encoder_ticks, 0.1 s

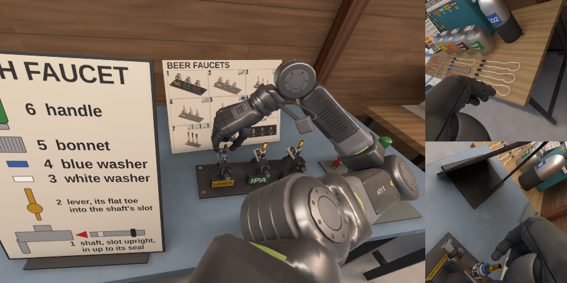R joints 123 129 -82 137 116 -86 -36, 207 -400 139, 15 -10 -98, 68 73 3, 13, tips 15 27 125, 15 67 126, 6 43 74, -10 41 66, -21 39 59. L joints 97 64 -37 131 92 -115 60, 339 269 271, 0 0 -100, -100 0 0, 96, tips 15 12 123, 21 -106 124, 4 -106 125, -13 -107 122, -28 -104 102. Torso joints 233. Base. Head -59 39. Camera 81 -74 468, 34 -67 -67, -85 -51 8
3446,3516,1121,3607,3368,1071,1634,13,15,27,125,15,67,126,6,43,74,-10,41,66,-21,39,59,3154,2775,1632,3536,3095,737,2735,96,15,12,123,21,-106,124,4,-106,125,-13,-107,122,-28,-104,102,233,0,0,2048,1375,2493

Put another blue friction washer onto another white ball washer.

3444,3465,1186,3586,3397,1039,1692,13,15,27,125,15,66,126,6,43,74,-10,41,65,-21,40,59,3155,2775,1633,3536,3096,736,2736,96,15,12,123,21,-106,124,4,-106,125,-13,-107,122,-28,-104,102,233,0,0,2048,1375,2493
